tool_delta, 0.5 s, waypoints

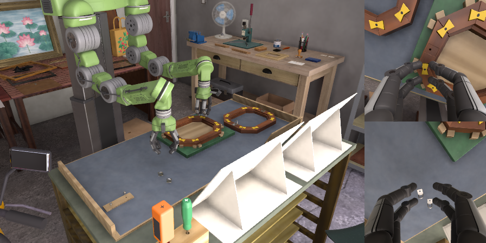R -80 649 1013, 0 100 0, 100 0 0, 32, tips 19 -24 147, 18 23 146, -18 24 146, -18 -24 147. L 99 676 1391, 0 100 0, -45 0 -89, 12, tips 19 14 146, 18 -14 147, -18 -14 147, -18 14 146. Base. Camera 1633, -1 46 89, 100 2 0

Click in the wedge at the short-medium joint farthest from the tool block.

R500500500500500500501t500500500i500500500m500500500r500500499 L498500505500500500488t500493501i500508500m500508500r500494501 B500500500
